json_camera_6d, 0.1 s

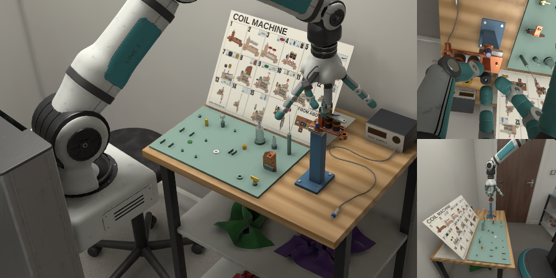R 274 -78 1642, 7 80 59, -12 -58 80, 22, tips 0 -19 147, 113 -37 129, 12 15 147, -12 15 146, -113 -37 129. Base. Camera 1162, -6 -80 -59
{"arm": {"position": [0.274, -0.078, 1.642], "rotation": [-0.991, 0.125, -0.054, -0.117, -0.584, 0.804], "gripper": 0.022, "thumb": [0.000, -0.019, 0.147], "index": [0.113, -0.037, 0.129], "middle": [0.012, 0.015, 0.147], "ring": [-0.012, 0.015, 0.146], "little": [-0.113, -0.037, 0.129]}, "base": [0.000, 0.000, 0.000]}

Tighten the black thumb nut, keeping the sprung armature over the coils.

{"arm": {"position": [0.274, -0.078, 1.642], "rotation": [-0.979, 0.170, -0.117, -0.194, -0.572, 0.797], "gripper": 0.023, "thumb": [0.000, -0.019, 0.147], "index": [0.113, -0.037, 0.129], "middle": [0.012, 0.016, 0.146], "ring": [-0.012, 0.015, 0.146], "little": [-0.113, -0.036, 0.129]}, "base": [0.000, 0.000, 0.000]}
